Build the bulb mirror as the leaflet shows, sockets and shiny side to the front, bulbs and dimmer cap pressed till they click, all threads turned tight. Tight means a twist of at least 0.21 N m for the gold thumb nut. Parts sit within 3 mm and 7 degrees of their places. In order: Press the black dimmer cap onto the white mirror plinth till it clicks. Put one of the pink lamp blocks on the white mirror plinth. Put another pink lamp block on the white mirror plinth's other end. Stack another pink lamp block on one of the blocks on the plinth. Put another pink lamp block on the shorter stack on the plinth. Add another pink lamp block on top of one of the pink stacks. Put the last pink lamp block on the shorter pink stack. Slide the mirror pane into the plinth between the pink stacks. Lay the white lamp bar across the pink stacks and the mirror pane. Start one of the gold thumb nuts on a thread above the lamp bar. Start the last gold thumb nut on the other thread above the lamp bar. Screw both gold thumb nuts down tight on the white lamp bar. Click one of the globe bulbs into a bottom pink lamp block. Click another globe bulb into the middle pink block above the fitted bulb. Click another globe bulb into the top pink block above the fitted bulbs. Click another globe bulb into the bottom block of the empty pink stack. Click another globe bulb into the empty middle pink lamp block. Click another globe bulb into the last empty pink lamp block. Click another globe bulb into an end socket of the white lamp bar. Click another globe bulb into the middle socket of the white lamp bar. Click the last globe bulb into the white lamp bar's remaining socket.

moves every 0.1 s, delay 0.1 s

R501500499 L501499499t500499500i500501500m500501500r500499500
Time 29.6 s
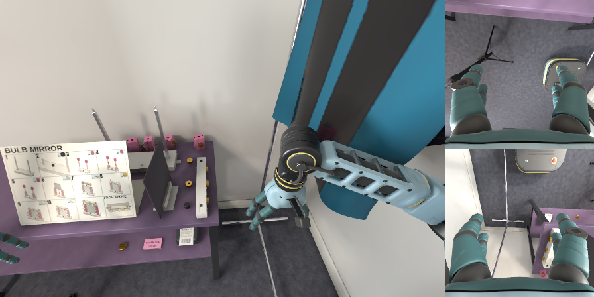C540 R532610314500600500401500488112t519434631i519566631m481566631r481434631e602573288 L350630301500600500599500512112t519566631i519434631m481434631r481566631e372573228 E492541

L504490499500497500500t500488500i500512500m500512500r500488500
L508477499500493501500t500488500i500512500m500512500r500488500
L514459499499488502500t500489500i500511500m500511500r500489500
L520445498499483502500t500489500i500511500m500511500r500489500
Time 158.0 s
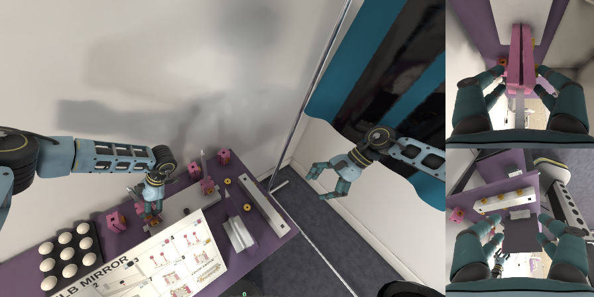C551 R577641322452586485528499404057t518463631i519537631m481536631r481464631e618566260 L431659315456586474552501415054t519537631i519466631m481466631r481534631e406563295 E498552

hold
hold
L497499501
L496499504
L495500505
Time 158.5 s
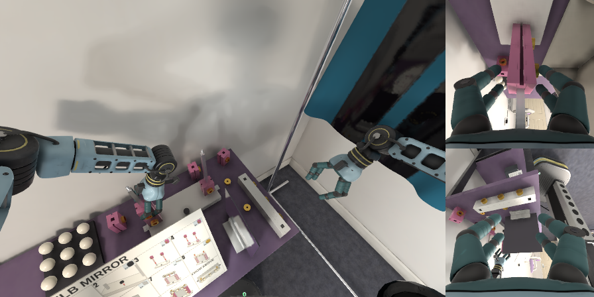C551 R577641322452586485528499404057t518463631i519537631m481536631r481464631e618566260 L431659315456586474552501415057t519537631i519463631m481463631r481537631e406563295 E498552

L496500504
L497500502
L498499502
hold
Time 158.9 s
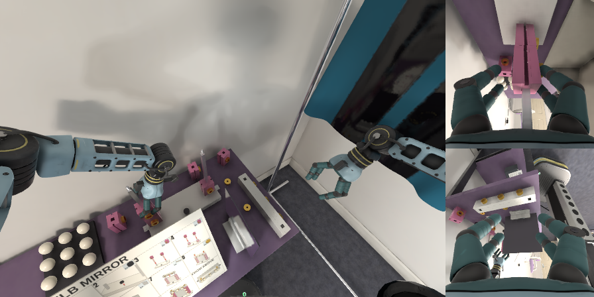C551 R577641322452586485528499404057t518463631i519537631m481536631r481464631e618566260 L430659317456586474552500415058t519538631i519463631m481463631r481537631e406563295 E498552

hold
L500500498t499498501r500499500
L501500496
L503500493r500498500e501497501
L503500491t500499500r500499500
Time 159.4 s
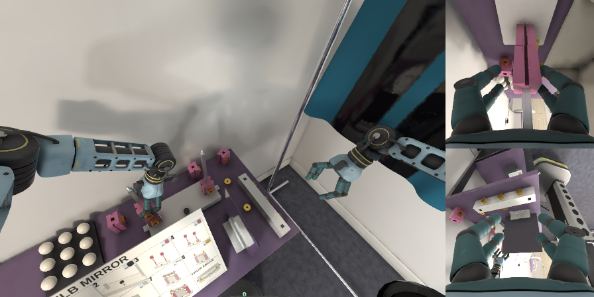C551 R577641322452586485528499404057t518463631i519537631m481536631r481464631e618566260 L430659317456586474552501415058t518537631i519463631m481463631r481538631e406563295 E498552

hold
hold
hold
Lt500501500
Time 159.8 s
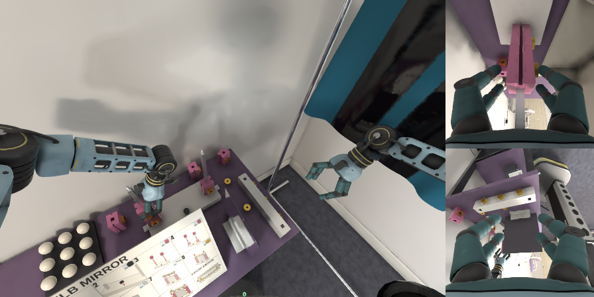C551 R577641322452586485528499404057t518463631i519537631m481536631r481464631e618566260 L431658315456586474552501415057t518536632i519463631m481463631r481537631e407562296 E498552

L500500499
L501498500t500502500i500499500m500499500r500501500
L508492503
L515485508500501500500
L523479513i500499500m500499500
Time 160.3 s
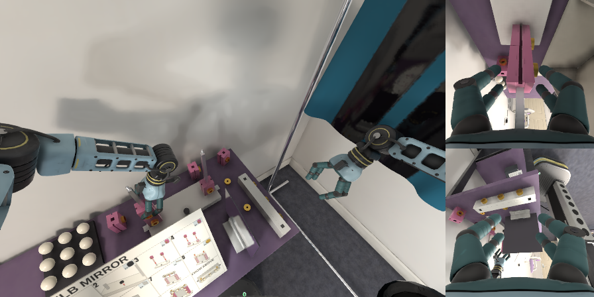C551 R577641322452586485528499404057t518463631i519537631m481536631r481464631e618566260 L433657315456586474552501415059t518538631i519463631m481463631r481537631e407562296 E498552

L526474516
L525466516501501500500
L521458513
L513448507500501500500
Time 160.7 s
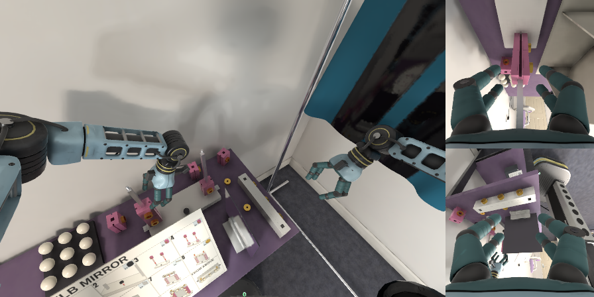C551 R577641322452586485528499404057t518463631i519537631m481536631r481464631e618566260 L440649320456586474551501414060t518538631i519462631m481462631r481537631e412559299 E498552

L506441503
L501441500
L499446499
L498457499
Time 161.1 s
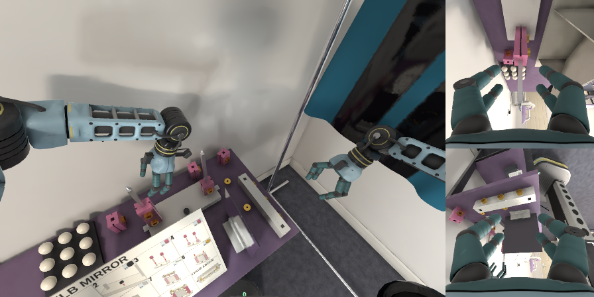C551 R577641322452586485528499404057t518463631i519537631m481536631r481464631e618566260 L444628322456586475550501414060t518538631i519462631m481462631r481537631e410549299 E498552

L498467499
L498481498
L499491498
hold
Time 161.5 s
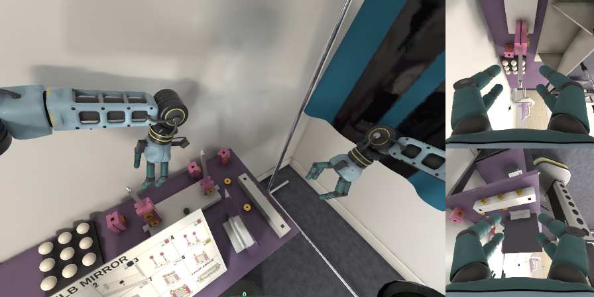C551 R577641322452586485528499404057t518463631i519537631m481536631r481464631e618566260 L444617322456586475550501414060t518538631i519462631m481462631r481537631e408544297 E498552

hold
L499500499
hold
B501498506
B501496516
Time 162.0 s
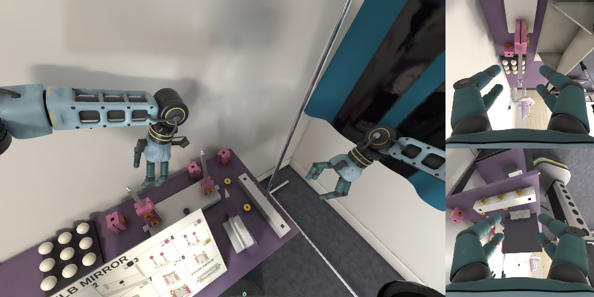C551 R577641322452586485528499404057t518463631i519537631m481536631r481464631e618566260 L444617322456586475551501414060t518538631i519462631m481462631r481537631e408543297 E498552

B503492529
B504489540
B505486550
B506484559
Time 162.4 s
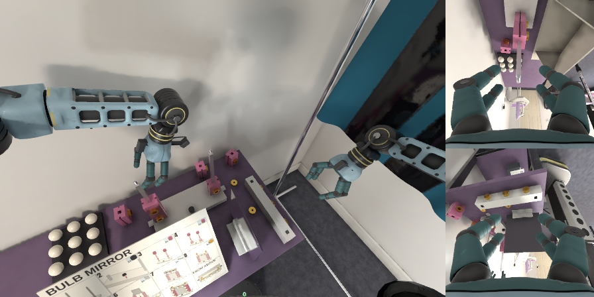C551 R577641322452586485528499404057t518463631i519537631m481536631r481464631e619566258 L444617323456586475551501414060t518538631i519462631m481462631r481537631e409543299 E498552

B507482567
B508480573
B508479578
B508478580
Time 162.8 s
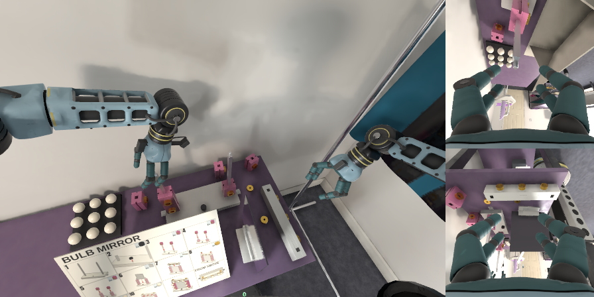C551 R577641322452586485528499404057t518463631i519537631m481536631r481464631e618566256 L444617322456586475551501414060t518538631i519462631m481462631r481537631e409543299 E498552

B508478581
B509479579
B509480576
B508481571
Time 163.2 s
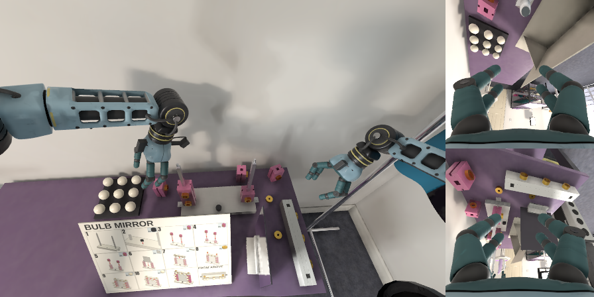C551 R577641322452586485528499404057t518463631i519537631m481536631r481464631e618566256 L444617322456586475551501414060t518538631i519462631m481462631r481537631e409543299 E498552

B506482565
B505484557
B505487547
B504490536
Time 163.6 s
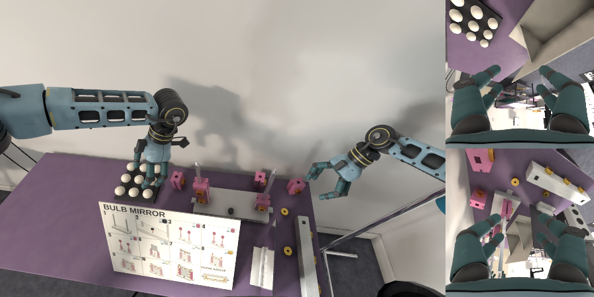C551 R577641321452586485528499404057t518463631i519537631m481536631r481464631e618566257 L444617322456586475551501414060t518538631i519462631m481462631r481537631e408543298 E498552

B502494525
B501497513
hold
hold
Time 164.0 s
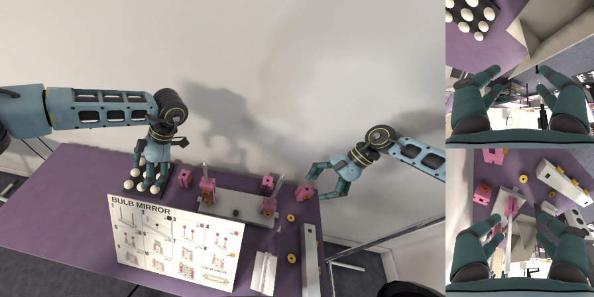C551 R577641321452586485528499404057t518463631i519537631m481536631r481464631e618566259 L444617322456586475551501414060t518538631i519462631m481462631r481537631e408543297 E498552

hold
hold
hold
hold
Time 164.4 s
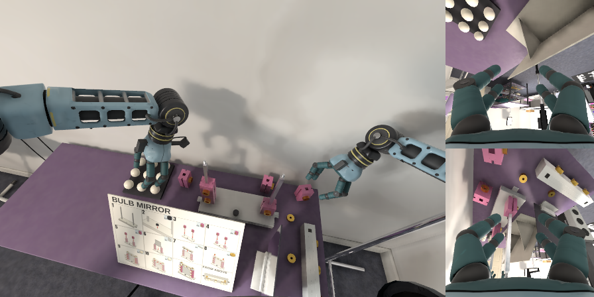C551 R577641322452586485528499404057t518463631i519537631m481536631r481464631e618566260 L444617322456586475551501414060t518538631i519462631m481462631r481537631e408543297 E498552

hold
L499500500501499500500
L501499505504495500500
L503499511508489501500
L506499519513482502500
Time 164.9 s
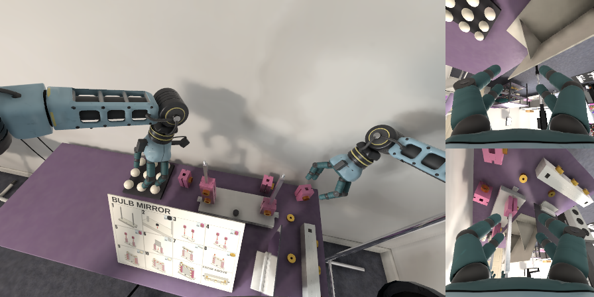C551 R577641322452586485528499404057t518463631i519537631m481536631r481464631e618566260 L444617323456586475552502415060t518538631i519462631m481462631r481537631e408543297 E498552

L507499525517477502500
L508499528519474502500
L509500529520473501500
L508501527520472501500
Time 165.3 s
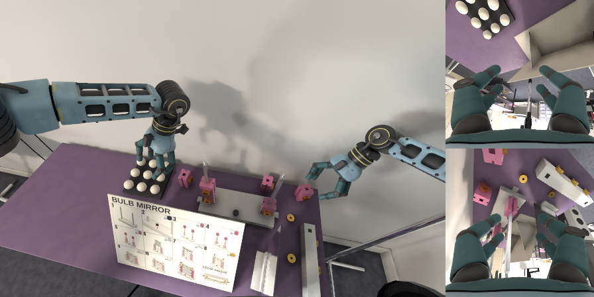C551 R577641322452586485528499404057t518463631i519537631m481536631r481464631e618566260 L447617331460589480571517432060t518538631i519462631m481462631r481537631e411543298 E498552

L508502525519471500500
L506504522519471499500
L505507520519471499500
L504509516518471498500
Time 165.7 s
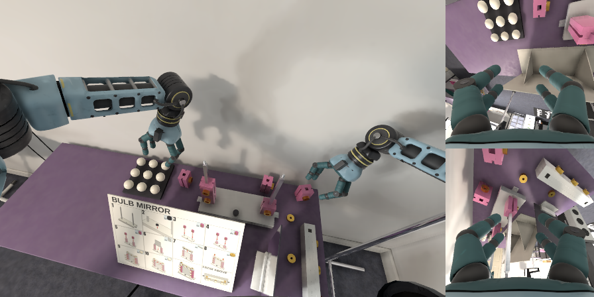C551 R577641322452586485528499404057t518463631i519537631m481536631r481464631e618566260 L450618341465593488589529466060t518538631i519462631m481462631r481537631e414544300 E498552

L503511513517471498500
L502513509517470497500
L502515506516470496500
L501518503516470495500
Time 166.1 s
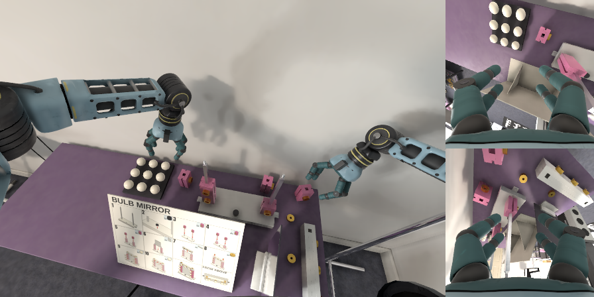C551 R577641322452586485528499404057t518463631i519537631m481536631r481464631e618566260 L452622346470595496595530505060t518538631i519462631m481462631r481537631e414546300 E498552

L500519501515470495500
L499520500515469494500e491505496
L499520499515469494500
L499520499514469493500
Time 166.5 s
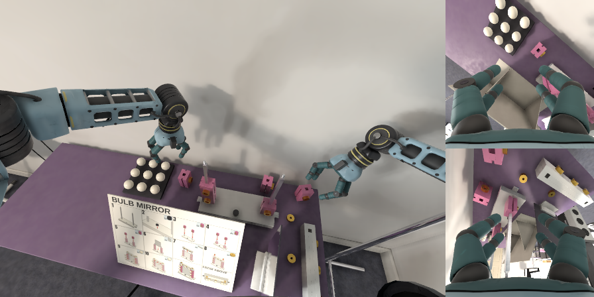C551 R577641322452586485528499404057t518463631i519537631m481536631r481464631e618566260 L453628348476597504588520544060t518538631i519462631m481462631r481538631e411548299 E498552

L499520499513469492500
L499520499513469491500
L498520499512469491500
L499520499512469491500
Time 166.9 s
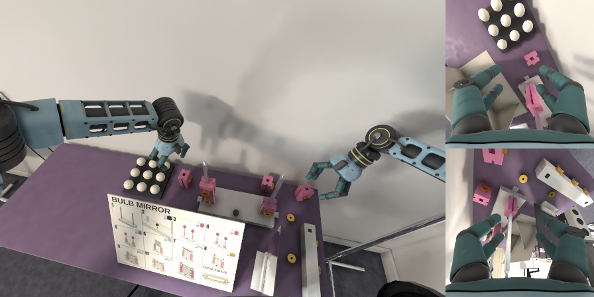C551 R577641322452586485528499404057t518463631i519537631m481536631r481464631e618566260 L453635348482598512566503575060t518538631i519462631m481462631r481538631e408551297 E498552

L499520500511469490500
L499520499511469489500
L499520499510469488500
L499520499510470488500
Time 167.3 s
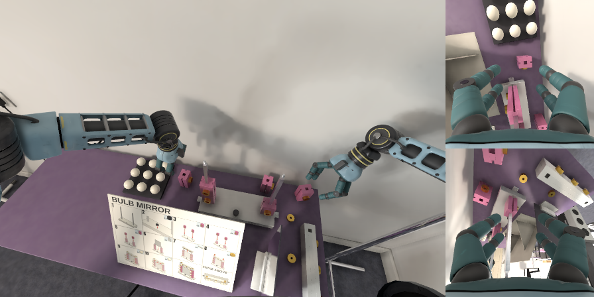C551 R577641322452586485528499404057t518463631i519537631m481536631r481464631e618566260 L453643348488597519533486593060t518538631i519462631m481462631r481538631e405555296 E498552

L499520500509470487500
L499520500509470486500
L499520499508469486500e494515493
L499520499508470485500e495516493
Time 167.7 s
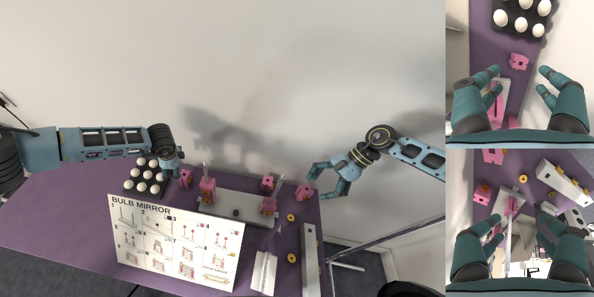C551 R577641322452586485528499404057t518463631i519537631m481536631r481464631e618566260 L453650349494596526494473596060t518538631i519462631m481462631r481538631e402561293 E498552

L499520499507470485500e496517493
L499520499507470484500e494517491
L499520499506470483500
L499520500506470483500
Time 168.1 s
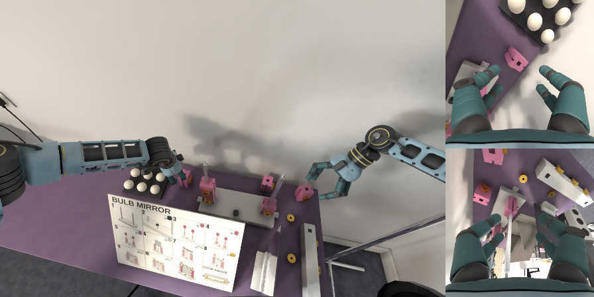C551 R577641322452586485528499404057t518463631i519537631m481536631r481464631e618566260 L454657349501594534456470585060t518538631i519462631m481462631r481538631e400567291 E498552

L499520500505471482500
L499521500505471482500
L499520499504472481500
L499519499504473482500
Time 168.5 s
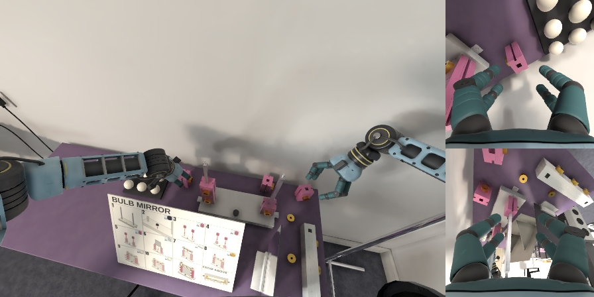C551 R577641322452586485528499404057t518463631i519537631m481536631r481464631e618566260 L454664350507591540424479561060t518538631i519462631m481462631r481538631e398574287 E498552

L499517499503476483500
L500514499502481486500
L499510500502486489500
L500506499501491493500
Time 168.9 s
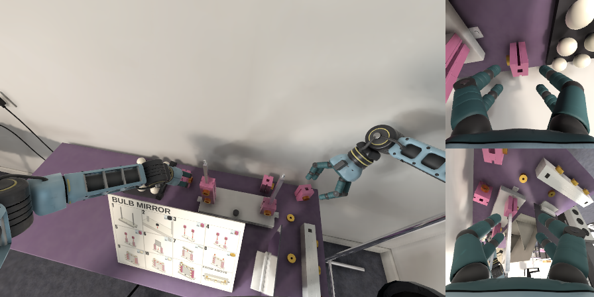C551 R577641322452586485528499404057t518463631i519537631m481536631r481464631e618566260 L454671350512588546407495535060t518538631i519462631m481462631r481538631e398581282 E498552

Le501501500
hold
hold
hold
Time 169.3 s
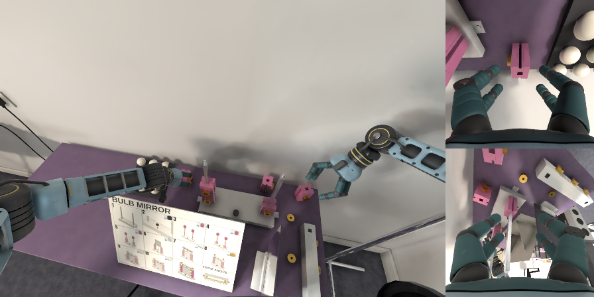C551 R577641322452586485528499404057t518463631i519537631m481536631r481464631e618566260 L454672350514587548404500528060t518538631i519462631m481462631r481538631e398583281 E498552

L499499499
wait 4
L501508504501502500500
L502516509
L503523512501503500500
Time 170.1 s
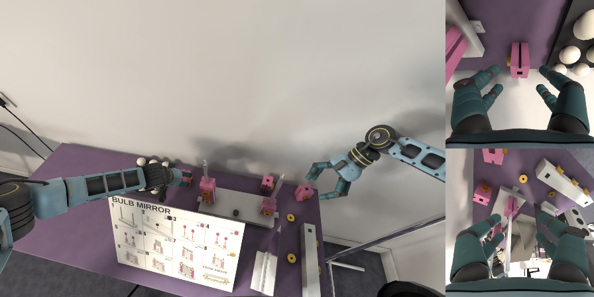C551 R577641322452586485528499404057t518463631i519537631m481536631r481464631e618566260 L454673351514587548404500528060t518538631i519462631m481462631r481538631e398583282 E498552

L503523513
L503522512
L502519510
L501512505
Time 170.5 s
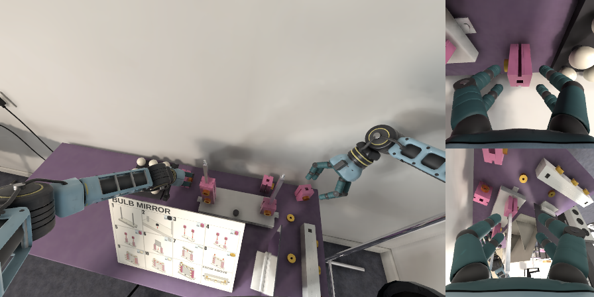C551 R577641322452586485528499404057t518463631i519537631m481536631r481464631e618566260 L455681355516586548405500531060t518538631i519462631m481462631r481538631e405587284 E498552

L500505502
hold
hold
hold
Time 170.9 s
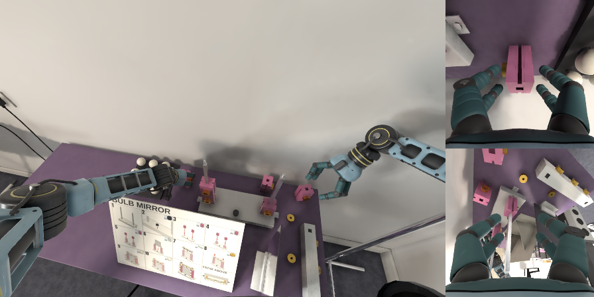C551 R577641322452586485528499404057t518463631i519537631m481536631r481464631e618566260 L456684357515586548405500531060t518538631i519462631m481462631r481538631e409589284 E498552

Lt500495500i500505500m500505500r500495500
hold
Lt500495500i500505500m500505500r500495500
Lt500495500i500505500m500505500r500495500
Lt500495500i500505500m500505500r500495500
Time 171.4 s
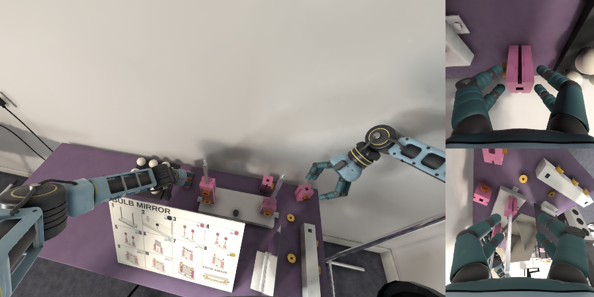C551 R577641322452586485528499404057t518463631i519537631m481536631r481464631e618566260 L456684357515586548405500531051t518534632i519466631m481466631r481533631e409589284 E498552

Lt500494500i500505500m500505500r500495500
Lt500494500i500505500m500505500r500495500
Lt500494500i500505500m500505500r500495500
Lt500494500i500505500m500505500r500494500
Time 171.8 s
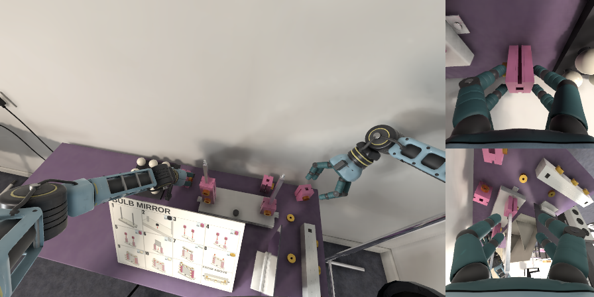C551 R577641322452586485528499404057t518463631i519537631m481536631r481464631e618566260 L456684357515586548405500531039t518527632i519472631m481472631r481528631e409589284 E498552

Lt500498499i500502499m500502499r500498499
Lt500490497i500515496m500514496r500486496
Lt500483493i500527490m500526490r500475490
Lt500478491i500534485m500533486r500468486
hold
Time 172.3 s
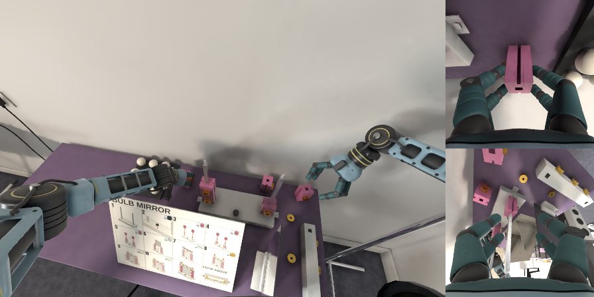C551 R577641322452586485528499404057t518463631i519537631m481536631r481464631e618566260 L456684357515586548405500531034t518524631i519473631m481474631r481524631e409589284 E498552

hold
Li500533486
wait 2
L499486499
L499471499e485484503
L499456499e478476503
L499451496499499501500e478474502
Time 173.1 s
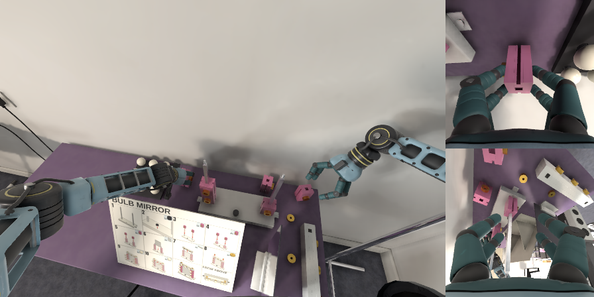C551 R577641322452586485528499404057t518463631i519537631m481536631r481464631e618566260 L456680357515586548405500531033t518523630i519474631m481474631r481524630e406587284 E498552

L498455486497498507500e482477502
L497460477495497513500
L499453477494502513500
L503441485494508508500
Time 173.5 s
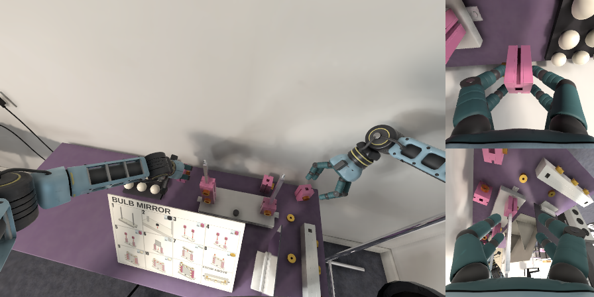C551 R577641322452586485528499404057t518463631i519537631m481536631r481464631e619566260 L455665354508588546404494529033t518523630i519474631m481474631r481524630e399578285 E498552

L506431492495512504500e484464502
L507427494495514502500e486463502
L508426495496514501500e488464501
L508425495496514500500
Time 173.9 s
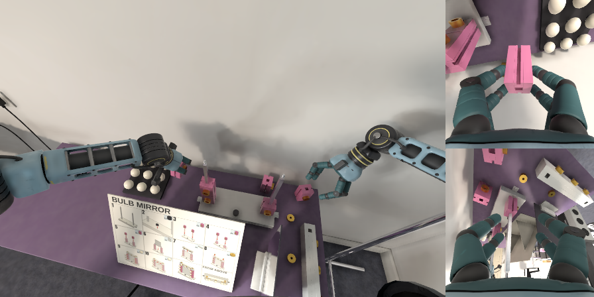C551 R577641322452586485528499404057t518463631i519537631m481536631r481464631e618566260 L456643349506591540409489540033t518523630i519474631m481474631r481524630e394568286 E498552

L509425495496514500500
L510426494496515500500
L513427492496516500500
L518429490496518500500
